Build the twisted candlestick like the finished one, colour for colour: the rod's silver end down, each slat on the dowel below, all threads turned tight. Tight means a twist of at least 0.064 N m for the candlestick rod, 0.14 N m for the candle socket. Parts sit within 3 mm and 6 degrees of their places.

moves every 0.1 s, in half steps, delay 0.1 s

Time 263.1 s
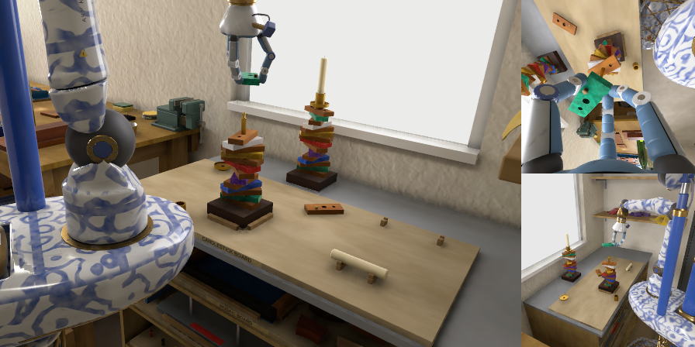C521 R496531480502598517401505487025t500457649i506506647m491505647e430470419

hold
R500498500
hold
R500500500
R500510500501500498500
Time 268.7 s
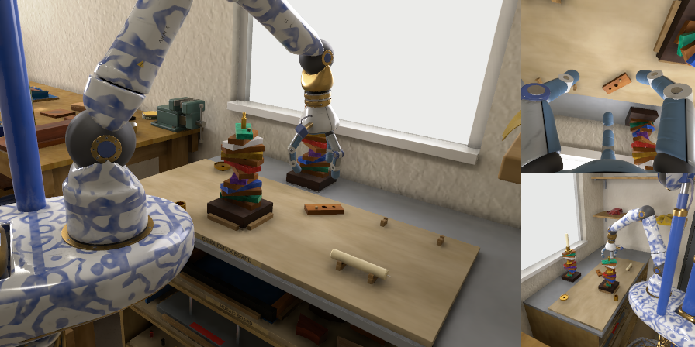C521 R545584484514599505456502590092t500445647i546527647m454527647e476480440

R504582598503538499500
R498580584503530499500
R494572572504522498500
R492554552504514498500
R494532532501508498500
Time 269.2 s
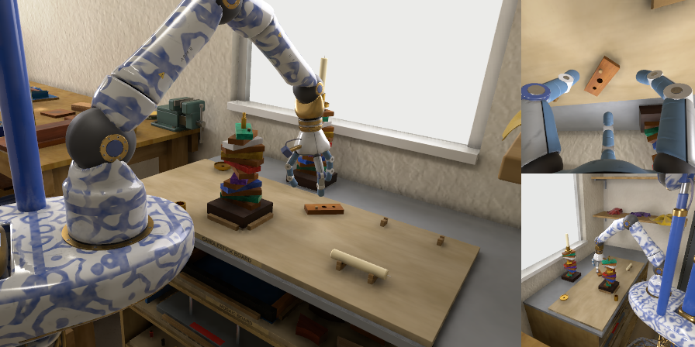C521 R545605507516599502484501599092t500446647i546527647m454527647e485495462

R497516515
hold
hold
hold
Rt500498500i487493500m513493500
Ri494497503m506496503
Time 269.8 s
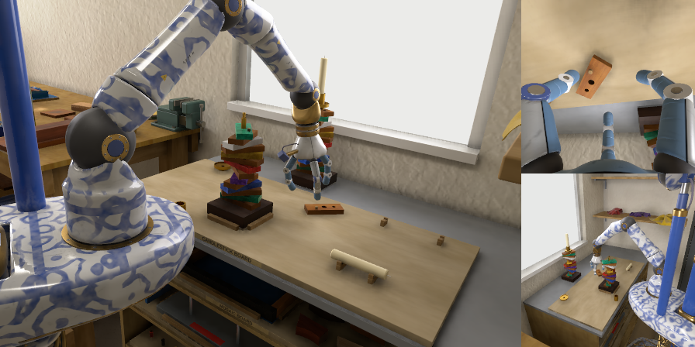C521 R545607508516599502486501599089t500445647i544526647m456526647e485497464

Ri494497503m506496503
Ri494496503m506496503
R500500500500502500500i492495502m508495502
Ri491494501m509495501
Ri489494500m510494500
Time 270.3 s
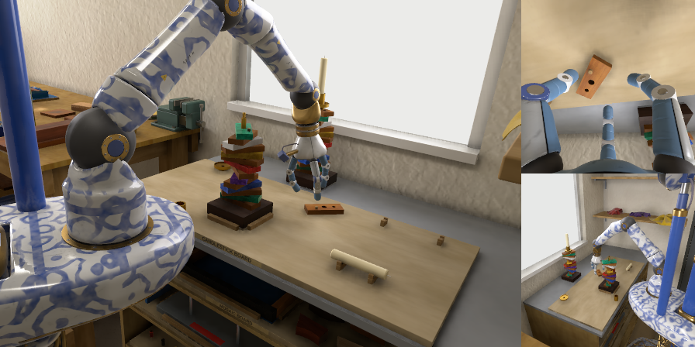C521 R545607508516599502486501599074t500444647i534520651m466519651e485497464

Ri489494499m511494499
Ri489494499m511494499
Ri489494498m511494498
Ri489494498m511494498
Ri489494497m511494497
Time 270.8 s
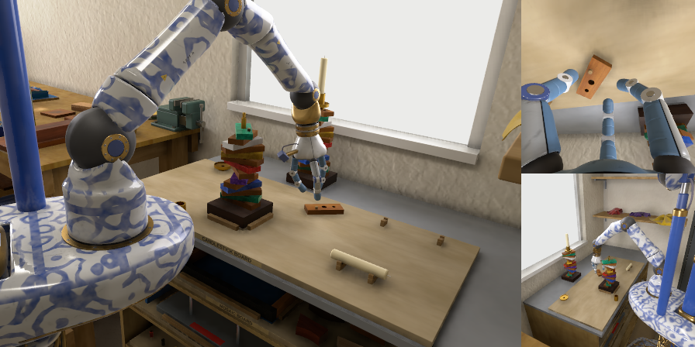C521 R545607508516599502487501599048t500444647i517510649m483510649e485497464

Ri491495498m509495498
R498508499i495497498m505497498
R496520500502500501500
R496538500
R497548498
